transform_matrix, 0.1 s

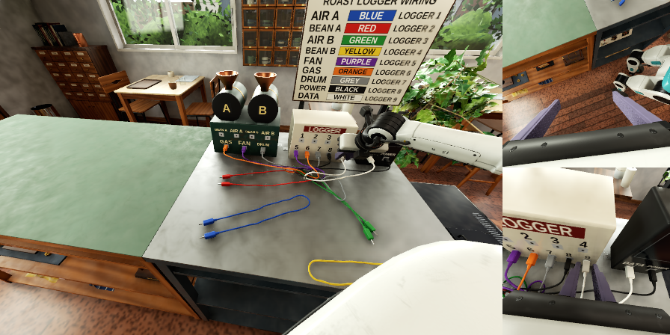R 455 -622 893, 49 -38 -79, -61 -79 0, 28. L 328 392 1021, 16 -20 -97, -77 -64 0, 128. Base. Head -29 40. Camera 144 -41 1302, 67 -37 -64, -49 -87 0
right matrix: 0.626 -0.608 0.489 0.455 -0.478 -0.794 -0.376 -0.622 0.616 0.002 -0.787 0.893; gripper: 0.028
left matrix: 0.617 -0.769 0.164 0.328 -0.743 -0.639 -0.201 0.392 0.259 0.002 -0.966 1.021; gripper: 0.128
base: 0.000 0.000 0.000
head: -0.506 0.700

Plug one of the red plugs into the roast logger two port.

right matrix: 0.635 -0.601 0.486 0.448 -0.475 -0.800 -0.368 -0.615 0.610 0.003 -0.793 0.904
left matrix: 0.617 -0.769 0.164 0.327 -0.743 -0.639 -0.201 0.392 0.259 0.002 -0.966 1.021
